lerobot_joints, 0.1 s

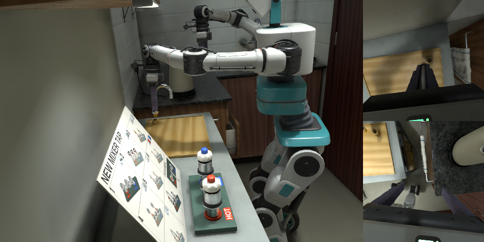R joints 121 53 -98 109 -67 100 -123, 400 -241 1070, 0 0 -100, 0 -100 0, 128. L joints 92 10 -87 56 86 -92 58, 597 79 941, 7 2 -100, 20 -98 0, 16. Torso joints 341. Base. Camera 188 1274 1367, 22 -90 -37, -98 -20 -9
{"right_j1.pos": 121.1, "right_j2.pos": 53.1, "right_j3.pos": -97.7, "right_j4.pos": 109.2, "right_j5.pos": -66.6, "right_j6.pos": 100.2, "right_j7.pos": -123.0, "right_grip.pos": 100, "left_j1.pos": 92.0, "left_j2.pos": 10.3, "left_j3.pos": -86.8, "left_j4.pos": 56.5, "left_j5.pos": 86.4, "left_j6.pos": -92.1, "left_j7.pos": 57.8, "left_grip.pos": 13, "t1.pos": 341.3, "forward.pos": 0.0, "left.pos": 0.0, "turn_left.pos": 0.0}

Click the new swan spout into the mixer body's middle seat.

{"right_j1.pos": 121.1, "right_j2.pos": 53.1, "right_j3.pos": -97.7, "right_j4.pos": 109.2, "right_j5.pos": -66.7, "right_j6.pos": 100.2, "right_j7.pos": -123.0, "right_grip.pos": 100, "left_j1.pos": 92.6, "left_j2.pos": 19.9, "left_j3.pos": -85.2, "left_j4.pos": 68.7, "left_j5.pos": 87.3, "left_j6.pos": -94.8, "left_j7.pos": 60.9, "left_grip.pos": 6, "t1.pos": 341.4, "forward.pos": -0.2, "left.pos": 0.0, "turn_left.pos": 0.0}
